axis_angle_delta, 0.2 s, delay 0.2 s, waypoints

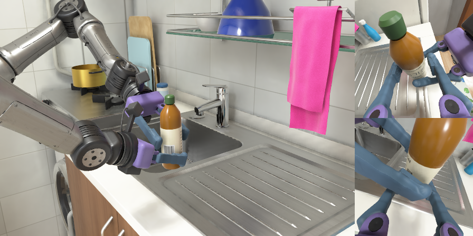R 589 167 122, 56 73 -39, 80 -61 1, 43. L 586 173 165, 68 -55 -49, -63 -77 0, 58. Camera 744 -507 435, -19 93 -31, 98 19 -3

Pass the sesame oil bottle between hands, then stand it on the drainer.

right position: 0.0 0.2 0.0; rotation: -0.06 0.97 0.23 0.6; gripper: 3.7
left position: -2.5 2.6 4.0; rotation: 0.45 0.26 0.86 0.5
